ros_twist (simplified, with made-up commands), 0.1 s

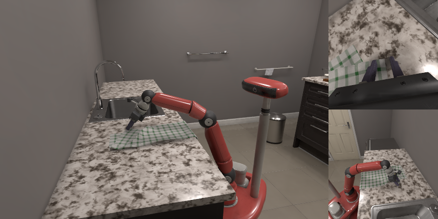R 330 -499 927, 20 -53 -83, -93 -36 0, 36. Camera 1134 317 1415, -77 -54 -33, -57 82 -3

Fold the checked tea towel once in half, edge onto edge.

twist: {linear: {x: 0.002, y: 0.004, z: 0.019}, angular: {x: 0.00, y: 0.00, z: 0.00}}
gripper: {position: 0.036}
